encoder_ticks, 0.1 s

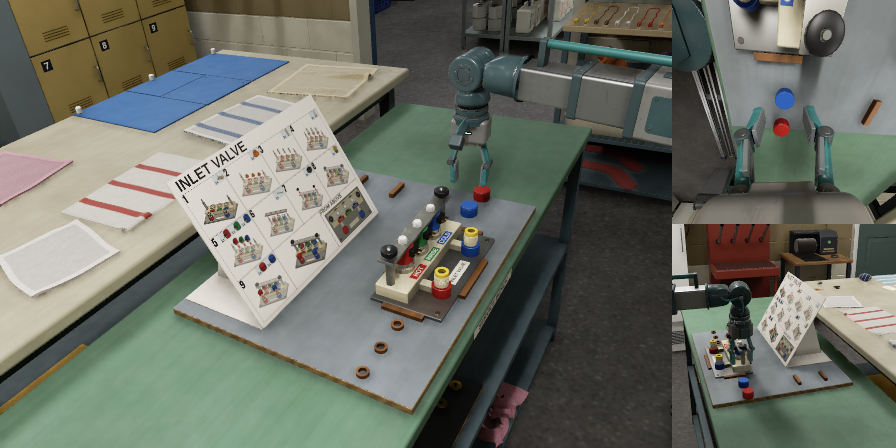R joints 8 92 75 75 0 -92 -104, 653 -84 116, 0 0 -100, 99 10 0, 49. Torso joints 632. Camera 288 939 709, 48 -69 -54, -85 -52 -9
2139,3095,75,75,2051,998,866,49,632

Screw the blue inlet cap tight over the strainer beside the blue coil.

2150,3058,76,76,2046,1038,818,49,632
